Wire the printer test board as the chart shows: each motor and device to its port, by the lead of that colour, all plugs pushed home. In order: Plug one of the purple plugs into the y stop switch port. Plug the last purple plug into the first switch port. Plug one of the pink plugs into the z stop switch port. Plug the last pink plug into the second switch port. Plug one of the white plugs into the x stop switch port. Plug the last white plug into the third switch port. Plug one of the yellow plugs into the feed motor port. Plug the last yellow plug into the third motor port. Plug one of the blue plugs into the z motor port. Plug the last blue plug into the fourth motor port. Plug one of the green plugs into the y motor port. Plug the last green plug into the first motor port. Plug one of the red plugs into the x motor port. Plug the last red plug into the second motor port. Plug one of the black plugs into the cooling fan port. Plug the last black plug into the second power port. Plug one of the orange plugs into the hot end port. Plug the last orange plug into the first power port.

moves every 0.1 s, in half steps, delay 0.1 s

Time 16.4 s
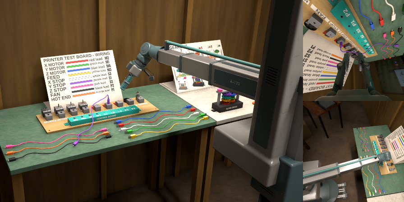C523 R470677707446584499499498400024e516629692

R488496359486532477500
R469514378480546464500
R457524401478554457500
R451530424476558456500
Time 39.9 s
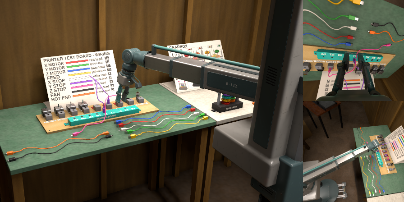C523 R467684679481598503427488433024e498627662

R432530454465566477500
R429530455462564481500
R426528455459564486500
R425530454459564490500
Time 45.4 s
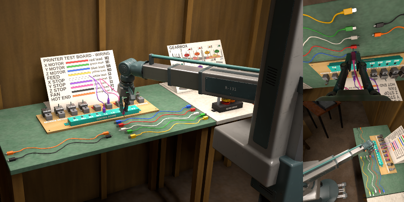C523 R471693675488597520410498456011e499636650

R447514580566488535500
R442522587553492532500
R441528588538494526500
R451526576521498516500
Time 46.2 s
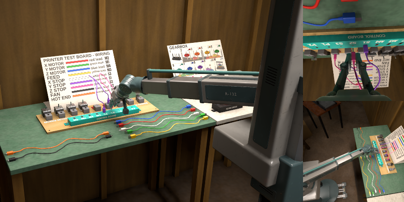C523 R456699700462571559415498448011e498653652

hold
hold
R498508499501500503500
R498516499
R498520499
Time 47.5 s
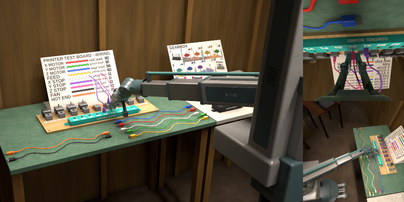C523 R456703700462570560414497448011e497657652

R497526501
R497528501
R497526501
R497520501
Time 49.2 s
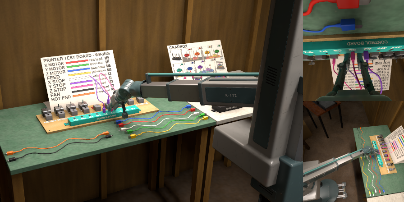C523 R455705700461571559415497448019e497659652

R504492493
R511478483
R523456465
R536432444
R547418426496506500500
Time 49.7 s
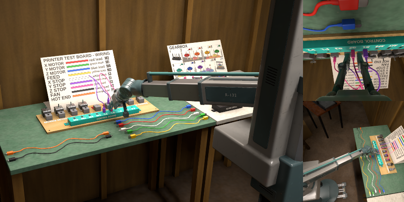C523 R457701698461571559415497448019e499656650

R555412419484514499500
R552428426469524497505
R541456443456536495500
R528486461445544493500
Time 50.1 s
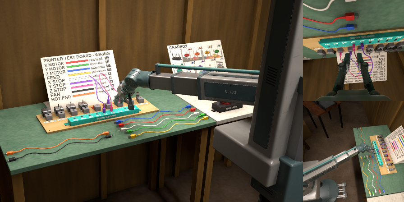C523 R466687684466576556411494454019e506641639

R518506476439548492500
R514516483436548492500
R510520488438548493500
R509522489437550495500
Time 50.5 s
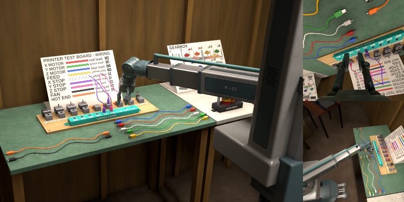C523 R470686678481592534402486483024e502632645

R508524488437550498500
R508524488437548502500
R508526488436548507500
R508526488438548512500
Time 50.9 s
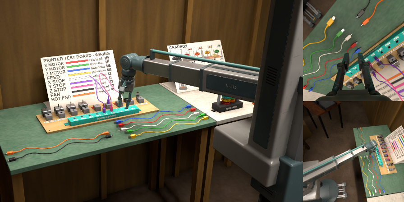C523 R472690676488599501402488518024e499632660

R508526488440548519500
R508526488443548525500
R506526490447550530500
R506526490450550534500
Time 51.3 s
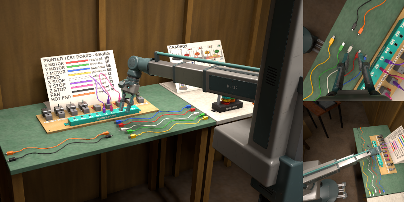C523 R473694674474592471414491549024e506639673

R506526490452550538500
R506526490454548539500
R505526492456548539500
R506522494461542535500
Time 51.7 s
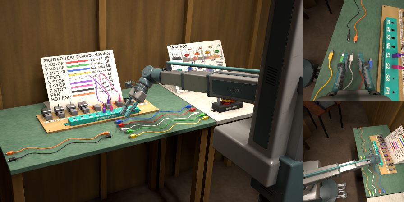C523 R474699672444572458435493575024e522653677

R505518496471532527500
R504510498481522519500
R501506498
hold
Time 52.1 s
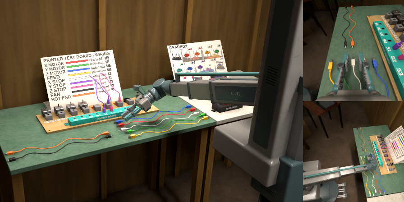C523 R475703671424552460453499588024e533665675

hold
hold
hold
R498516499500496500500
R498532496500494500500
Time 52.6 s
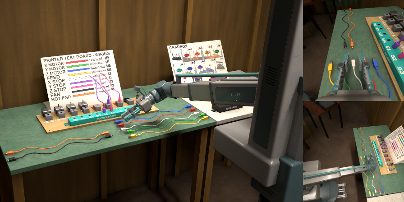C523 R475703671423550461455500589024e534667674

R498550496500492500500
R498556496500492500500
R498550499
R498540499
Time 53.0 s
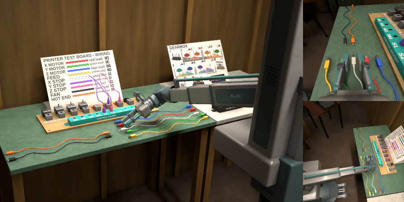C523 R475711670425550458451500587024e533673676

R500524500
hold
hold
hold
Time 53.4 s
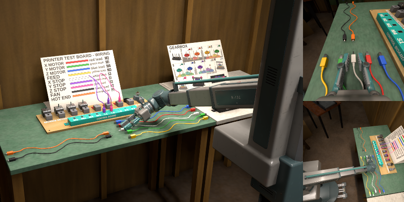C523 R475715670425550457450500587024e532678676

R500500500500500500476
hold
hold
hold
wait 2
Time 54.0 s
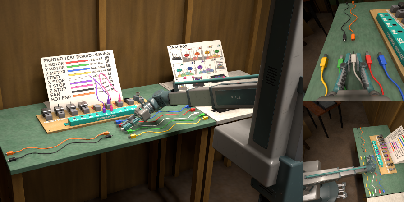C523 R475715670425550457450500587013e532678676

hold
hold
R498480499502500497500
R492460497506498490500
R481450493516498475500
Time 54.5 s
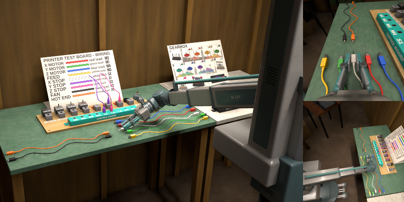C523 R475714670425551457450500587013e532677676

R468456487525496457500
R460462484533496445500
R457466482539496439500
R456468484542496439500
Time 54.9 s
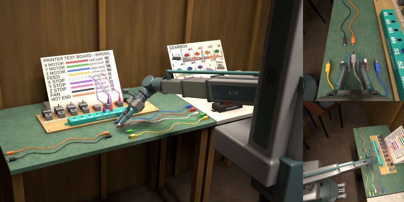C523 R469706668443574465448500585013e521660671

R455468485542494439500
R450470489542492439500
R446472492542488442500
R439474492544486443500
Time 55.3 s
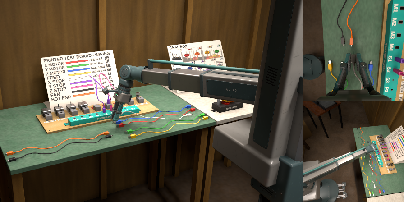C523 R461701665476596486444499583013e498644660

R434478496546482444500
R426480500546476446500
R419484508545472448500
R409488523545468453500
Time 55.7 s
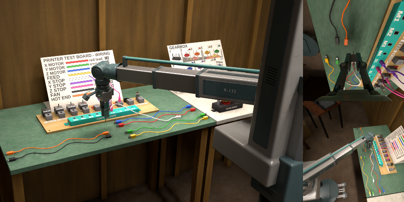C523 R449697665509599512434497575013e469638648

R402490542542466456500
R404494572533468467500
R409496598521472478500
R422498619509476489500
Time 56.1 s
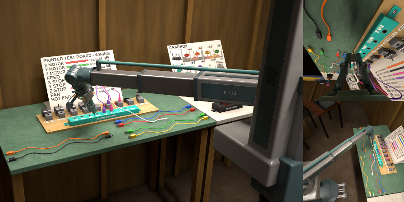C523 R432695673528588538420499560013e442642641

R432500628502478497500
R464508631500482500500
R495518630502486501500
R530524617
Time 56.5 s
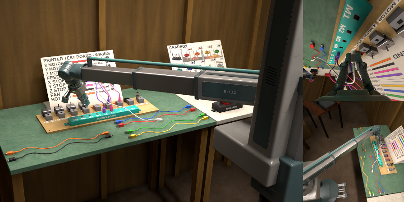C523 R422695696526587543413501550013e430643658

R545524597
R545518571
R537514550500500500500
R520508527
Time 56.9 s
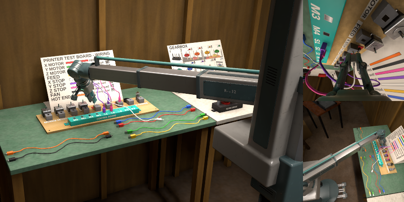C523 R429699712524586544412500548013e436647673

R509504513
hold
hold
hold
R501508498
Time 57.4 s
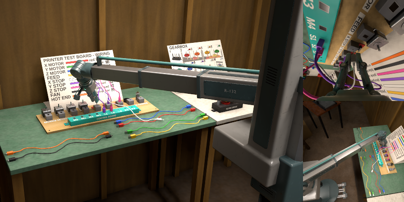C523 R431700715524586544412500548013e438648677

R501514498
R501518498
R500516500
R500512500
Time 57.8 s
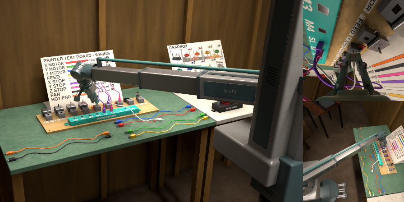C523 R431702715525586544412500548013e438650676

hold
hold
R501502503
R502498504497500501500
R502502504
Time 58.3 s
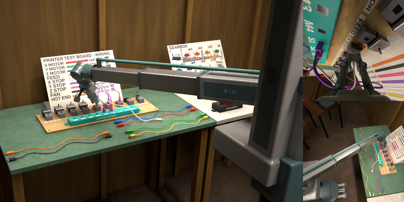C523 R431702715525586545412500548013e438650676

R501508503
hold
hold
hold
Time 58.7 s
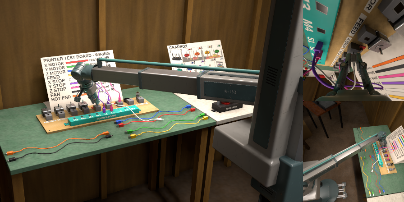C523 R431703715524586544412501548013e438651677

R500512500
R500520500
R500526500
R499526502
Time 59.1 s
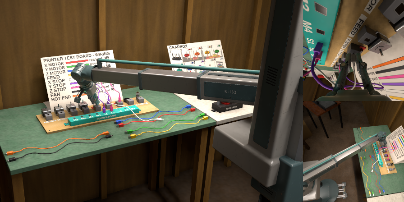C523 R431704715525586544412500548013e438652677

R499526502
R499518502
R499510502
R499504502
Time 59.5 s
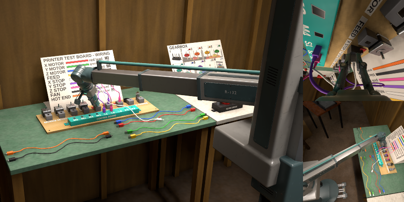C523 R431706715525586545412500548013e438654677

R499500502
R499498502
hold
hold
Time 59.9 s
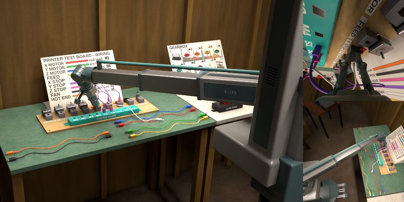C523 R431706715525586544412501548013e438653677

R499498502500500500514
R500498500500500500508
hold
R500498500
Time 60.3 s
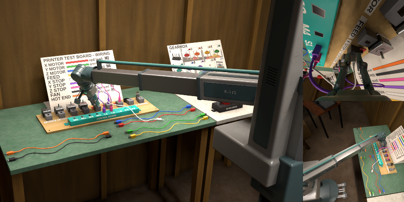C523 R431705715525586544412501548019e438653677

R498492496
R495478490
R488456478
R479428463
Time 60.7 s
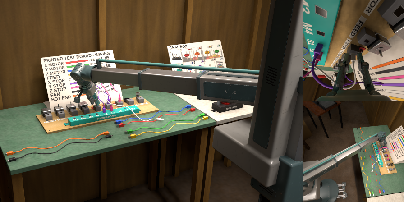C523 R431703714525587544412501548021e438651677

R472404447
R472388432
R478390415500500500503
R495410390
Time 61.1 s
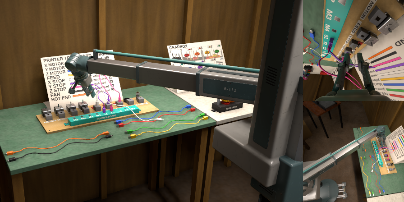C523 R426686705524587544412501548021e435638669

R517438373
R543460366
R565478376496494500500
R587494397485480498500
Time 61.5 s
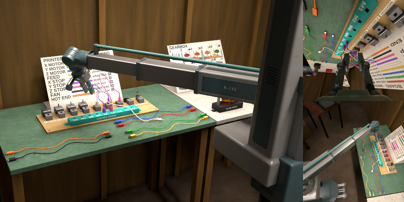C523 R430675683524587544412500548024e437626650

R598506425473464497500
R596518464463450498500
R589526498458442499500
R580530520456440498500
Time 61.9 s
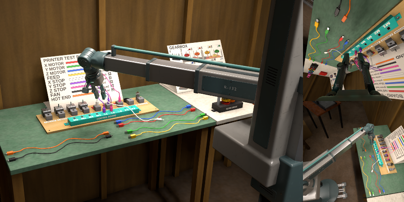C523 R446676671516593534404508526024e457624640

R577532528454438497500
R576530530456438495500
R578530531454438494500
R579532532456438491500
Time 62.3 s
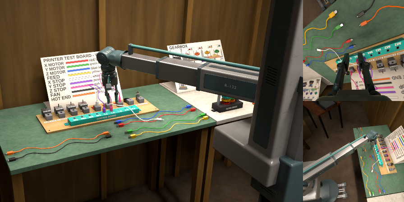C523 R460682675509599513402511486024e474625653

R583532534457438489500
R584534535459436483500
R586534536461436480500
R587534539463436476500
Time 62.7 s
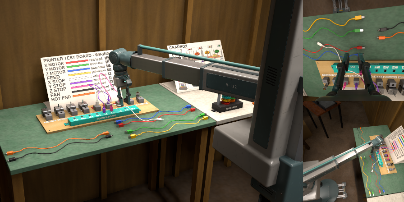C523 R475688681517598491416510447024e484630669

R589534543466438471500
R592534545470438469500
R591532547473436464500
R593534548477436462500
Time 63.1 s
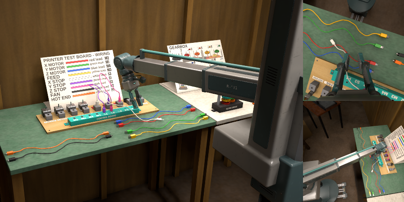C523 R491694689538591482443507418024e488638681

R590534548480438461500
R587532546482440462500
R577528542482446465500
R562522533487456473500
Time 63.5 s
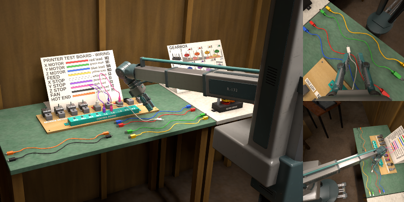C523 R507700697562578490479504402024e489650686

R542514524491468480500
R523508512
hold
R502500501
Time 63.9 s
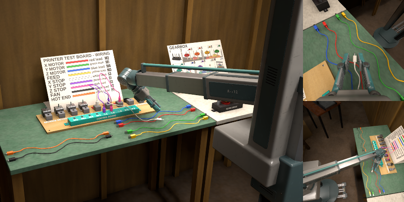C523 R514702701572570497496500400024e491658686

hold
hold
R499520497501504503500
R500540493501510506500
R500552493
